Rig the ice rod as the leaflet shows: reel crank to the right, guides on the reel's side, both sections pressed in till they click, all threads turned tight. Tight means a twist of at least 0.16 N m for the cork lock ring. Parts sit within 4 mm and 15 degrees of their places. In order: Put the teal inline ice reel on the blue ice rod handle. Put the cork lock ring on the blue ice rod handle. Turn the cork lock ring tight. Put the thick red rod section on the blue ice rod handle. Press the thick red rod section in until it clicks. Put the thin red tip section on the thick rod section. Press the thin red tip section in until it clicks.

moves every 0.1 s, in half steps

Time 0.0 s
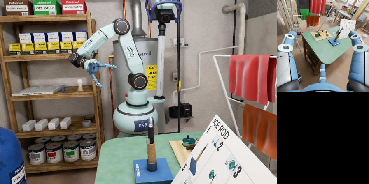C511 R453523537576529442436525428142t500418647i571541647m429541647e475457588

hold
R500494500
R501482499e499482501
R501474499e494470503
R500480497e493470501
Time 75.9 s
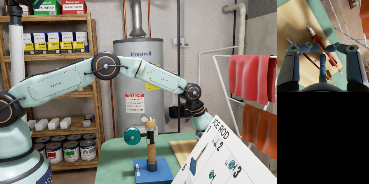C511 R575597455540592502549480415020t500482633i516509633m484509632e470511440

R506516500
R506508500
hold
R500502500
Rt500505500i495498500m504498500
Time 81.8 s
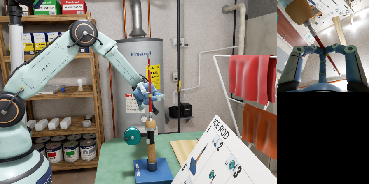C511 R506538421506499400554416504003t500493632i512508632m494503632e447480455

R500510500
R500506500
R500504500
hold
hold
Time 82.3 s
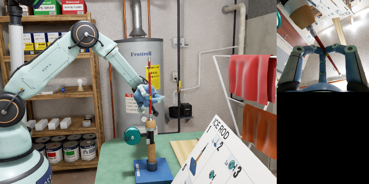C511 R506540421506499400554416504003t500493632i512508632m494503632e447481456

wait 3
Rt500503498i495497497m505498497
Rt500501500i499500500m501500500
Rt500498500i502501500m498501500
Rt500496499i503502499m496502499
Rt500491499i506503499m492505499
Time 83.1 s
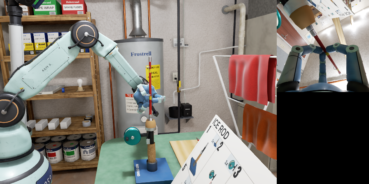C511 R506540421506499400554416504010t500489632i515510632m491504631e447481456

Rt500491500i506503500m493505501
Rt500494501i502501501
Ri497498501
R500500508t500495500i501500500m494503500
R499500525t500495500m495503500
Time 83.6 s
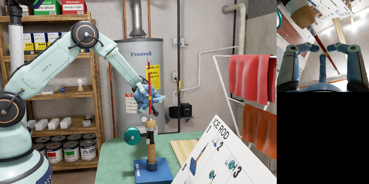C511 R506540423506499400554416504025t500479632i518511633m483510632e447481456

R496500537498496504500
R496500537497492508500
R495500527492486512500
R494502511488480519500
R494502500485476522500
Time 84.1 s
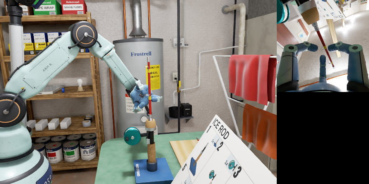C511 R506540429519494402562424517030t500477633i520512632m480511633e445480460

R494500497484474523500
R494500497485476525500
R493500495486476524500
R496500496486474524500
R494500497485474525500
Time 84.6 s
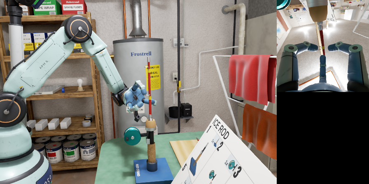C511 R505540429542488410570441541030t500477633i520512632m480511633e440475459

R494500497485476525500
R493500495485476522500
R495500494485474522500
R495500494485474525500
R496500496485476525500
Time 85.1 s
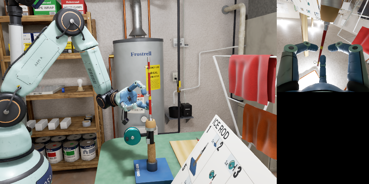C511 R504540428567488427567468567030t500477633i520512632m480511633e435469454

R494500497485476525500
R495498494486474524500
R495498494486474524500
R497500494486476524500
R502500493488478522500
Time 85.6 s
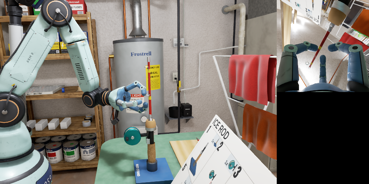C511 R504540427584496446553493584030t500477633i520512632m480511633e427462446

R510498490491482517500
R522498485493490510500
R526500484496496504500
R525502485
R519500491
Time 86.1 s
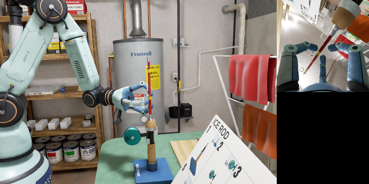C511 R509540424588500452548500588030t500477633i520512632m480511633e426460441

R510500493
R506500497
hold
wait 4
Rt500506500i496497500m504498500
R497500500
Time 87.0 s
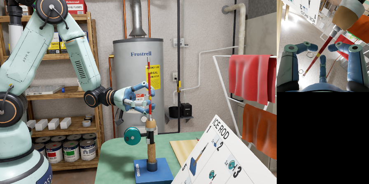C511 R510540423588500452548500588028t500478633i519511632m481511633e426460441

R496500498501498501500t500505500i496498500m504498500
Rt500499500i499500500m501499500
R499498499500500500500t500502498i496498497m504497497
R500500500t500502500i498499500m502499500
Rt500502499i497498498m503498498
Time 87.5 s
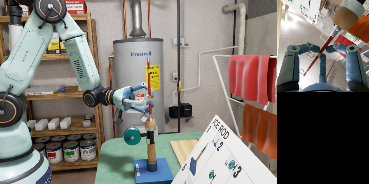C511 R510540423588500453547500588016t500483632i514508631m486508631e426459440

Rt500503501i498499501m502499501
Rt500504501i497498501m503498501
Rt500499501
Ri496498501m504498500
Ri496497500m505497500
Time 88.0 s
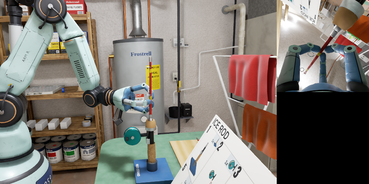C511 R510540423588500453547500588012t500484633i511507633m489506633e426459440

Ri496497500m505497500
Ri495497500m505497500
Ri495497499m500500499
Rt500504498i497498497m503498497
Rt500508495i493495493m508495493
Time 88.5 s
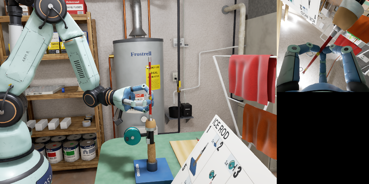C511 R510540423588500453547500588006t500483633i507504633m493504633e426460440

Rt500511493i488493489m513492489
R500498500500506500500t500511493i487492488m514492489
R500496500500514500500
R503496500500522500500i487492489
R503496500500528500500
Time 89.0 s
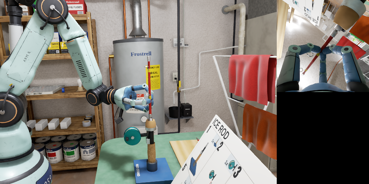C511 R510539422583500444556499583003t500485632i506504632m495503631e426460442

R503498500499532501500
R503500500499534501500
R501500501500534500500
R501500501499534499500
R503500500499534499500
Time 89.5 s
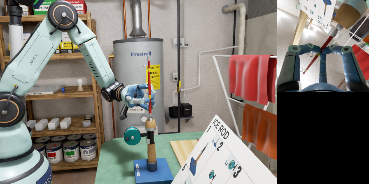C511 R510539422561500421579500561003t500485632i506504632m495503631e432465449

R504500499500534500500
R503500500500534500500
R503500500500534500500
R501500499500534500500
R501500499499534499500
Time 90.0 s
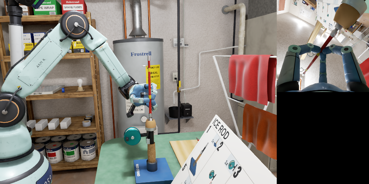C511 R510539421536501407593500536003t500485632i506504632m495503631e440473453

R501500499497534500500
R503500497499534501500
R503500497500530500500
R501500499500524500500
R500500500499518499500
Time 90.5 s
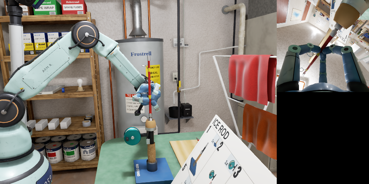C511 R509539421504501400600500504003t500485632i506504632m495503631e449482455

R500500500499510499500
hold
hold
hold
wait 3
R501502501500498500500t500515490i482489483m518489483
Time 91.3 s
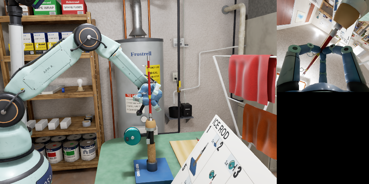C511 R509539421499500400600500499003t500485632i506504632m495503631e450483455

R500502503500494500500t500517488i480488480m520488480
R500504503t500517488i479488479m520488479
R500508500t500517488
R501510499
R500510500
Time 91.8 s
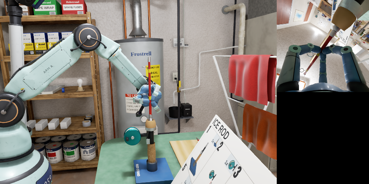C511 R509540421502500400600500502002t500486632i506503632m495503631e450483456

R500512500
R501514499
R501516499
R501516499
hold
